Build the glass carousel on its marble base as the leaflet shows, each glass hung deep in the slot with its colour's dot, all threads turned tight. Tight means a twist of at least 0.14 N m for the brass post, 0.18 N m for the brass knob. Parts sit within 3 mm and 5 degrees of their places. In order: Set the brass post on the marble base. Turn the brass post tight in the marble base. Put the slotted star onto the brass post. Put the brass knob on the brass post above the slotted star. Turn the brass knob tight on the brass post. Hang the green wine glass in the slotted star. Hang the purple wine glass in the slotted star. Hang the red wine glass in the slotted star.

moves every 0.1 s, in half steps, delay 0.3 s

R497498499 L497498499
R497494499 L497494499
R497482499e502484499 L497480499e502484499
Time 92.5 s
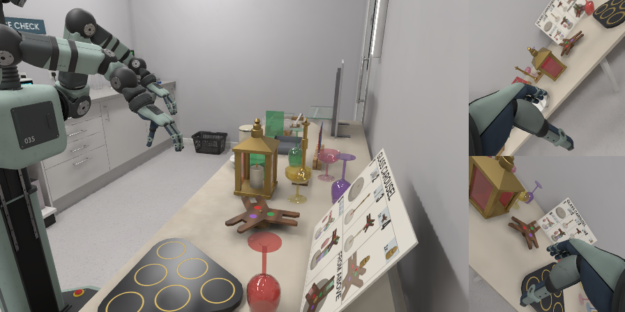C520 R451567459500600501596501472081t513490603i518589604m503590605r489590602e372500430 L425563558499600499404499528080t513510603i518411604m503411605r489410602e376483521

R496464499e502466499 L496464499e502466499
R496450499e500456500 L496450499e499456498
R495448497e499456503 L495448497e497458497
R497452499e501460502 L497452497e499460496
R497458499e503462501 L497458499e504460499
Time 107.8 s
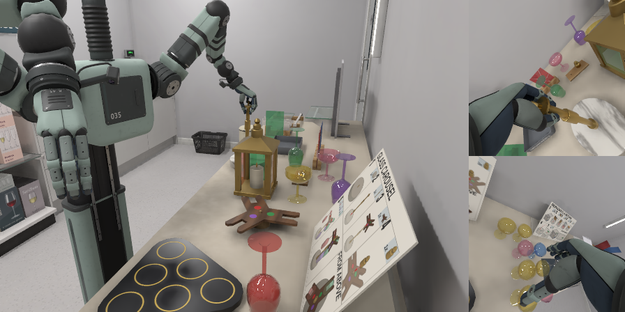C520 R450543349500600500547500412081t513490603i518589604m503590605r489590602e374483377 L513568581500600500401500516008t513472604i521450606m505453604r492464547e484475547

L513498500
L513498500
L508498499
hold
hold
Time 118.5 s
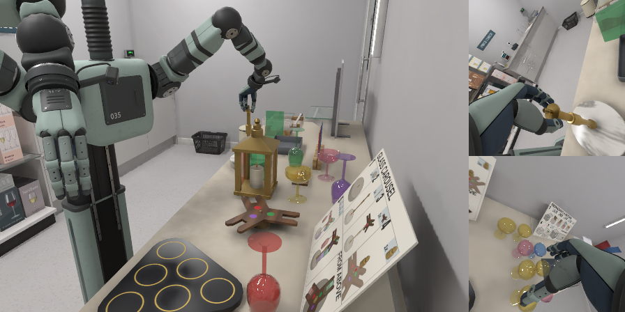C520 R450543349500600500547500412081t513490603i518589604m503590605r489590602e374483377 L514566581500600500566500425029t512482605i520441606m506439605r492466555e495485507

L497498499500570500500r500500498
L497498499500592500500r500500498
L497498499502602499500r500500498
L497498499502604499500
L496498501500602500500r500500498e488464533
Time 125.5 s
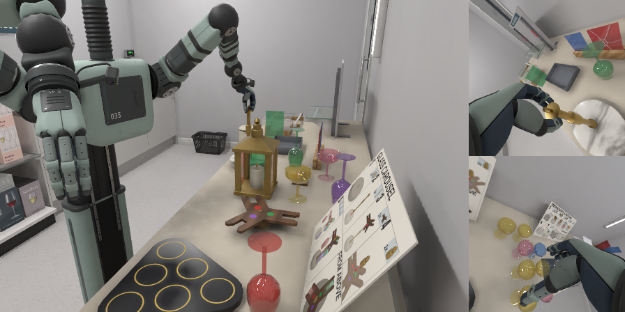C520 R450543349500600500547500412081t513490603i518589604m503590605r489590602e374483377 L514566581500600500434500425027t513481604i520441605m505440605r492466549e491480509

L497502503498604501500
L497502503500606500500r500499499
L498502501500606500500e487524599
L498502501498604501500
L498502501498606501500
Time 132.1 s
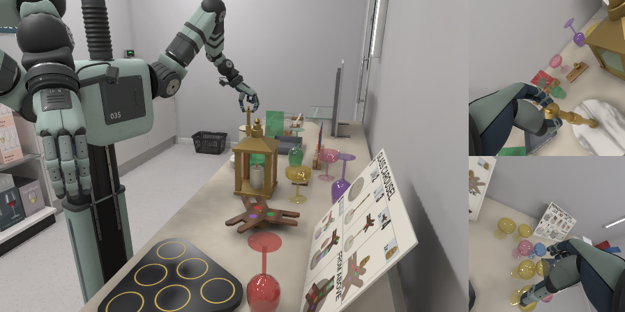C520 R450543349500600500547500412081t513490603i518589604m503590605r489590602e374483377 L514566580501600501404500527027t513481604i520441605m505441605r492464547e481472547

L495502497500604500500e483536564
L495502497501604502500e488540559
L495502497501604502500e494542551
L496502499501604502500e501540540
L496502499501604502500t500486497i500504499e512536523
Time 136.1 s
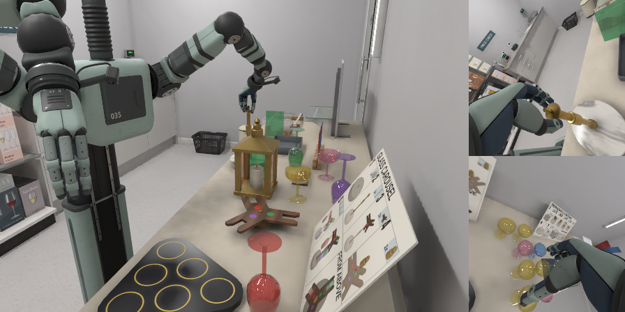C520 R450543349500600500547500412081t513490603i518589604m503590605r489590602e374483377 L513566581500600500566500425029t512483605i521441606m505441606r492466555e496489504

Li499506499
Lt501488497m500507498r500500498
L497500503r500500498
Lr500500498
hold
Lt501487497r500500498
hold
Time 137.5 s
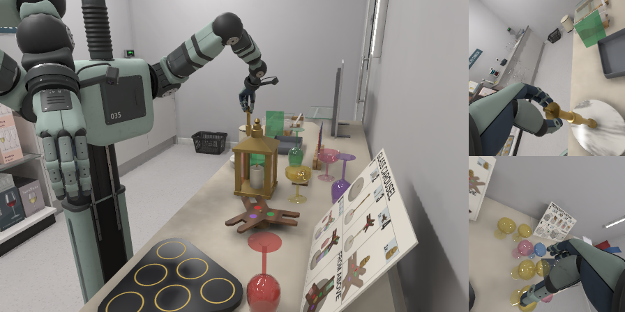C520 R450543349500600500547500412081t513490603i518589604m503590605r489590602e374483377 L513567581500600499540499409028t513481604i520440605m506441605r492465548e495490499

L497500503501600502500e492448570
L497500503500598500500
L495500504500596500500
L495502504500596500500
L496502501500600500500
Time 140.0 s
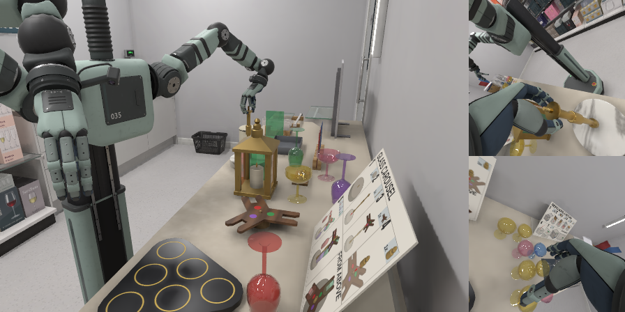C520 R450543349500600500547500412081t513490603i518589604m503590605r489590602e374483377 L514567581500600500568500573030t512483605i521439605m504440605r491464546e482491571

L497498499500392500500m500497500r500501503e488456470
L497498499500392500500t501501500r500501504e496452457
L496498501500392500500t501500500r501501504e507458445
L496498501500392500500m501500500r501501505e513460437
L496498501500392500500i499500500r500501505e520466428
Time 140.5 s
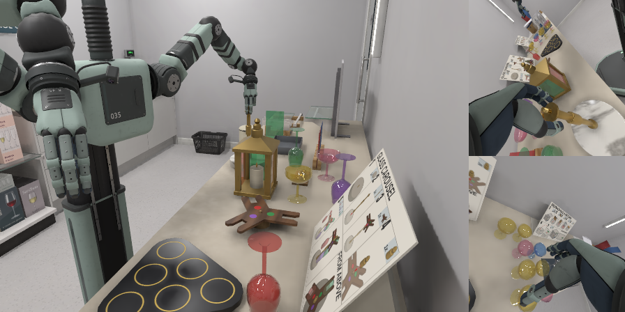C520 R450543349500600500547500412081t513490603i518589604m503590605r489590602e374483377 L513567581500600500475500597038t511486605i521436605m505436605r491465548e476482569

L496498501502392499500e529474417
L498498501502392499500r500500502e534482406
L498496501502392499500
L498496501499394498500e529494385
L498496501499398498500
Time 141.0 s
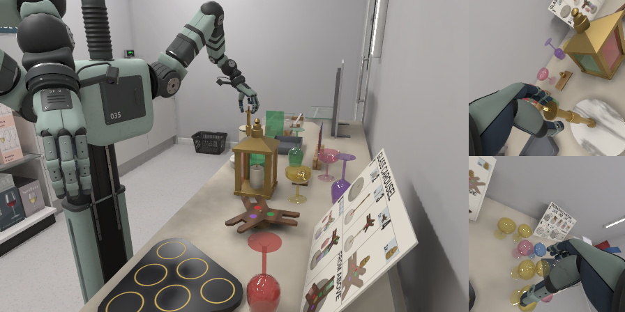C520 R450543349500600500547500412081t513490603i518589604m503590605r489590602e374483377 L513567581499600500408500539038t512486605i520436605m505435605r491466554e480474553

L498498501500402500500e530524362
L500498500500404500500
L500498500499404498500
L500498500499402498500
L500498500499398498500
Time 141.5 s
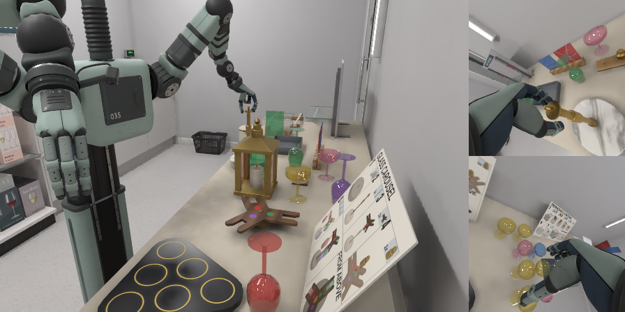C520 R450543349500600500547500412081t513490603i518589604m503590605r489590602e374483377 L513567581499600500421499439038t512486605i520436605m506435605r492466555e490477514

L501498502499394498500e511552444
L501500502499392498500
L501502502500398500500
L499500504498408501500t501499500
L499500504498428501500t501495500i500504500m500504500
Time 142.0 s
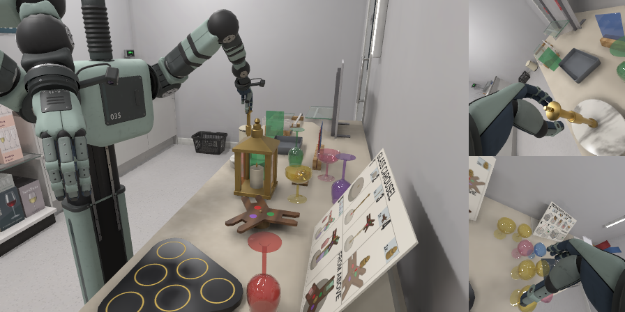C520 R450543349500600500547500412081t513490603i518589604m503590605r489590602e374483377 L513567581500600500493500400038t512486605i520436605m506435605r492466555e493489496

L497502503500452500500t500492500i500508500m500508500
L496502501500474500500t500489500i500510500m500510500
Lt500497500i500499500m500499500
Lt501493498i500499499m500500499r500500499
Lt502488497i499502499m499502498r500500497
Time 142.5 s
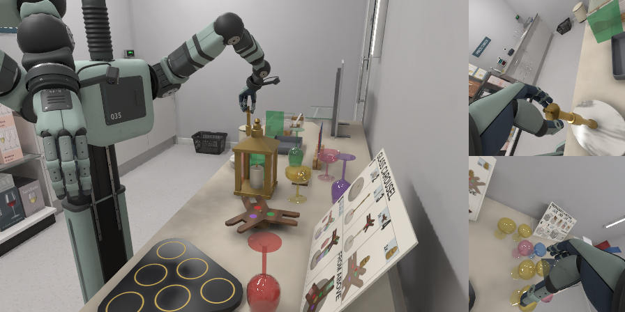C520 R450543349500600500547500412081t513490603i518589604m503590605r489590602e374483377 L513567581500600500562500422032t513484605i520439605m506439605r492466555e496489503

Li499505499
Lt501487497i499507499m500506498
Lr500500498
Lr500500498
Lr500500498
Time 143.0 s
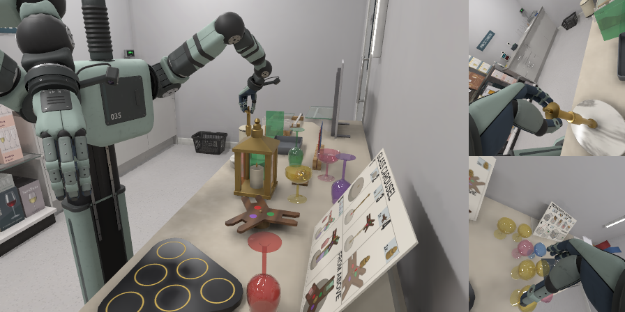C520 R450543349500600500547500412081t513490603i518589604m503590605r489590602e374483377 L514567581500600500565500424028t512481604i519440605m505440605r492466552e496489505

Lt501486497r500500498
hold
Lr500499498
L496498501500518500500
L497498503500544500500e496516461
L496498501502570499500
L498498501502590499500r500499499
L497498503500602500500
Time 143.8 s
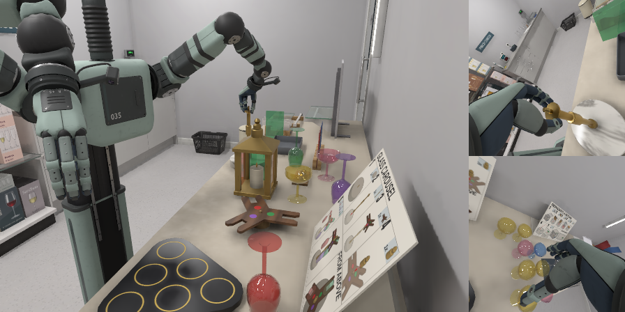C520 R450543349500600500547500412081t513490603i518589604m503590605r489590602e374483377 L513567581500600500562500421028t513482605i519441605m506441605r492465548e496489503

L497498503500606500500
L497498503502604499500e492464534
L497498503502602499500
L497498503500598500500
L497500503500596500500t498487497i500507498
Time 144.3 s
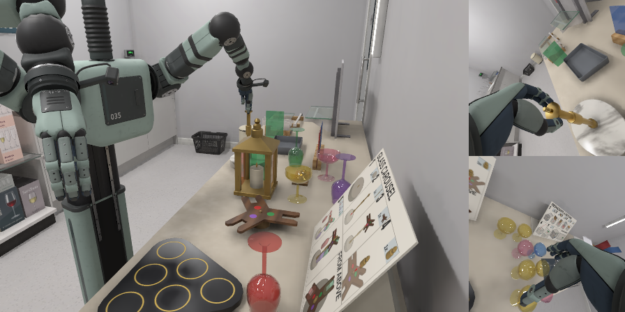C520 R450543349500600500547500412081t513490603i518589604m503590605r489590602e374483377 L513567581500600499485499401028t514481605i519441605m506441605r492464547e493489497

L497500503500596500500e468450639
L497500503499600498500
L496502501499604498500
L496502501500606500500
L498502501500606500500
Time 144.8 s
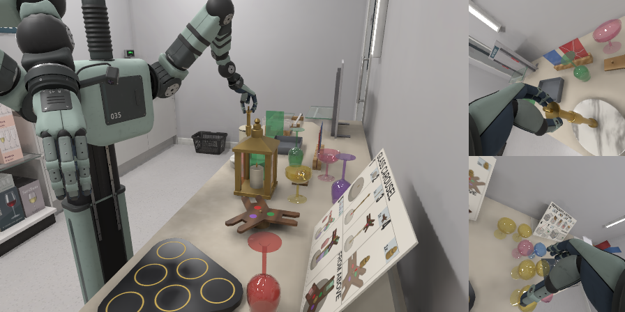C520 R450543349500600500547500412081t513490603i518589604m503590605r489590602e374483377 L514567581499600500413499451027t513481605i520440605m506440605r492464547e488474524

L498502501500606500500
L498502501499606498500
L497502499499606498500e494538570
L497502499500604500500e491538562
L497502499500604500500e490540558
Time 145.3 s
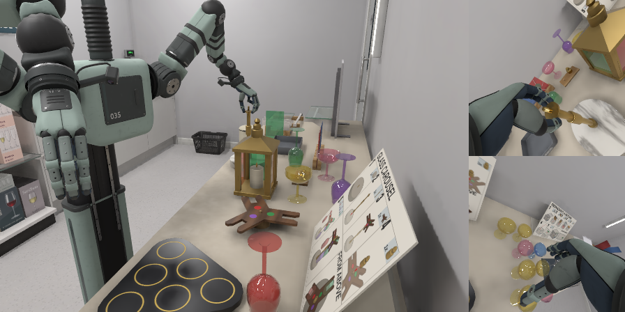C520 R450543349500600500547500412081t513490603i518589604m503590605r489590602e374483377 L514567581500600500410500543027t512480604i520440605m506440605r492464547e480475554

L497500499500604500500t502488497e490542554
L497500497500604500500e494540546
L497502497500606500500e502538533
L497500499500606500500e516530511
L497500499500596500500t501492499i499503500m500502500e529516486
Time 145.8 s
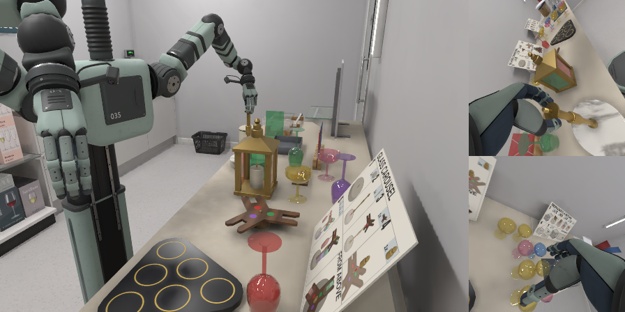C520 R450543349500600500547500412081t513490603i518589604m503590605r489590602e374483377 L513567581500600500484500599027t511481604i520441605m506440605r492464547e478485570

L497500499500580500500t500499500i500501500m500500501
L497498499500546500500t499500500i500499500m500499500e525498473
L496500499500496500500t499500500
L496500499500452500500t499500500i500499500m500498500
L496500501500424500500t499501500i500499500m500498500e468500530
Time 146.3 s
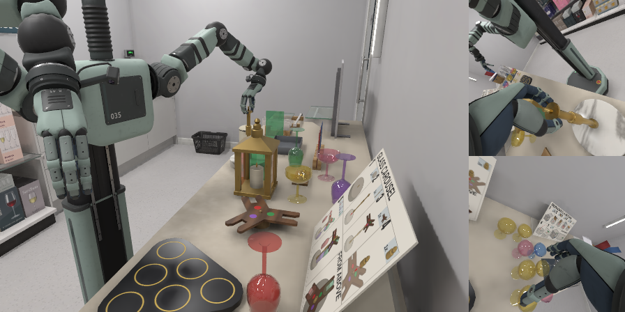C520 R450543349500600500547500412081t513490603i518589604m503590605r489590602e374483377 L514567581500600500567500574029t512482605i520441605m506441605r492464547e482491571

L496498501500410500500t500503500i500497500m500497500
L496498499500400500500i500498500
L497496499500394500500i500498500r500501502
L497496499500392500500t501501500i500498500m500499500r500501504e498458461
L497498499499392498500r500502505e508460449
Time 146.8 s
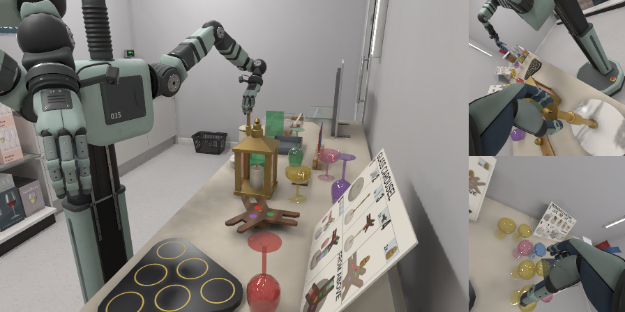C520 R450543350500600500547500412081t513490603i518589604m503590605r489590602e374483377 L513567581500600500520500598034t511485605i520438605m506438605r492464547e476487573

L498498501499392498500t501500500m500499501r500501505e517464437
L497498503500392500500r500501504e519466430
L497498503500392500500r500500503e524472420
L499498503502392499500
L498496501502392499500
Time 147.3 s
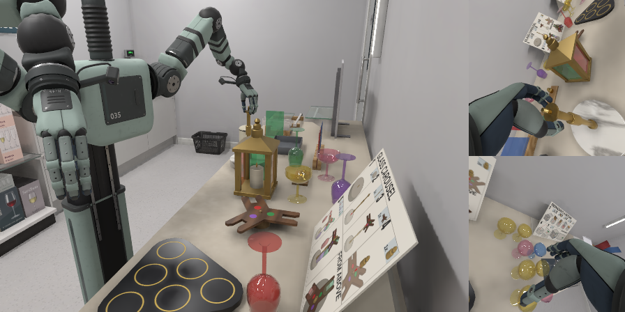C520 R450543349500600500547500412081t513490603i518589604m503590605r489590602e374483377 L513567581500600499427500568037t512486605i520436605m506436605r492466553e478476559

L497496499499394498500e525486391
L498496501499398498500
L499498503500400500500e533516365
L500498500500402500500
L500498500499404498500
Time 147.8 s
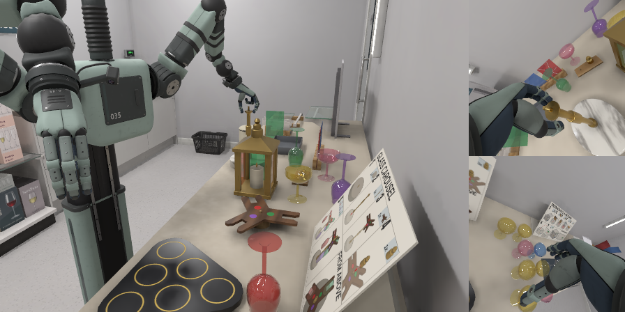C520 R450543349500600500547500412081t513490603i518589604m503590605r489590602e374483377 L513567581500600499403500474038t512486605i520436605m506436606r492466555e485472531

L500498500499404498500
L501498502499400498500
L499498503500394500500
L499500503500392500500e514538472
L501500502499396498500
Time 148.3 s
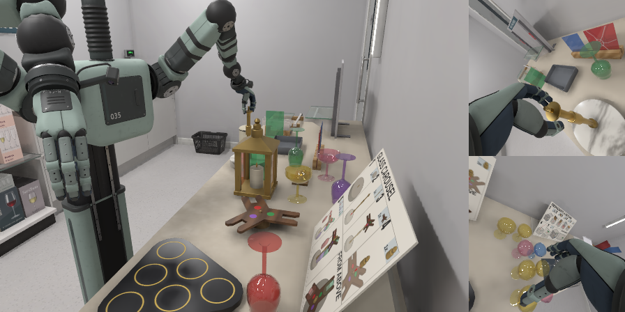C520 R450543349500600500547500412081t513490603i518589604m503590605r489590602e374483377 L513567581500600500452500412038t512486605i520436605m506436606r492466555e491481504

L499502503497406499500
L499500503497424499500t500496500i500503501m500504500
L497500503500448500500t500493500i500506501m500508500
L496500501500470500500t500490500i500509500m500511500
L497500499500488500500t501500500i500506500m500506500
